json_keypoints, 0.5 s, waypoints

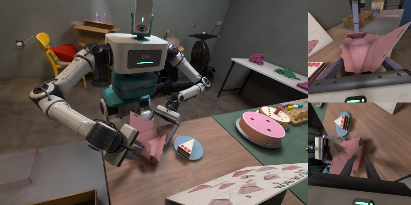R 489 -192 66, -19 58 -79, 37 -71 -60, 42. L 427 -70 31, 40 -77 -50, -89 -46 0, 128. Base. Camera 822 -403 581, -67 50 -55, 52 84 14
{"right": {"points": [512.0, -261.4, 161.5, 477.8, -170.0, 85.0, 500.8, -213.7, 47.6]}, "left": {"points": [378.7, 21.8, 91.8, 361.4, -104.3, 31.2, 492.3, -36.1, 31.7]}, "base": [0.0, 0.0, 0.000]}

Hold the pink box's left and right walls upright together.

{"right": {"points": [512.4, -261.7, 160.0, 477.4, -168.4, 86.4, 500.0, -211.1, 47.6]}, "left": {"points": [378.8, 21.7, 91.6, 361.4, -104.3, 31.1, 492.2, -36.1, 31.3]}, "base": [-0.1, 0.0, 0.000]}
